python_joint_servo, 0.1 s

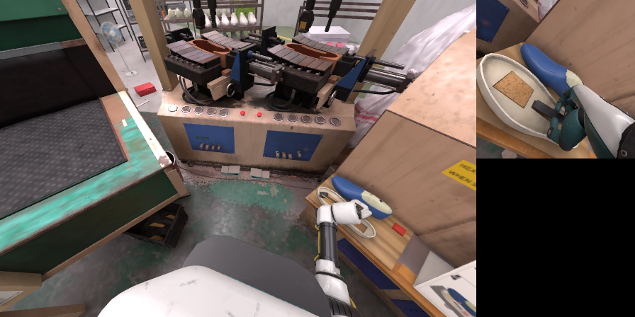R joints 7 5 78 -37 -57 46, 474 -365 756, -1 -28 -96, 80 -57 16, 6, tips 18 32 106, 18 61 108, 6 45 63, -10 43 56, -22 42 51. Torso joints 382. Base. Head 19 50. Camera 72 22 1478, 59 21 -78, 33 -94 -1
arm.servo_j([0.128, 0.079, 1.368, -0.653, -0.991, 0.800])
arm.gripper.move(0.006)
arm.move_thumb(0.018, 0.032, 0.106)
arm.move_index(0.018, 0.061, 0.108)
arm.move_middle(0.006, 0.045, 0.063)
arm.move_ring(-0.010, 0.043, 0.056)
arm.move_little(-0.022, 0.042, 0.051)
torso.move(0.382)
base.move(0.000, 0.000, 0.000)
head.move(0.336, 0.871)

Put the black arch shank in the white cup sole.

arm.servo_j([0.137, 0.081, 1.365, -0.626, -1.009, 0.778])
arm.gripper.move(0.000)
arm.move_thumb(0.018, 0.037, 0.104)
arm.move_index(0.019, 0.055, 0.105)
arm.move_middle(0.006, 0.044, 0.063)
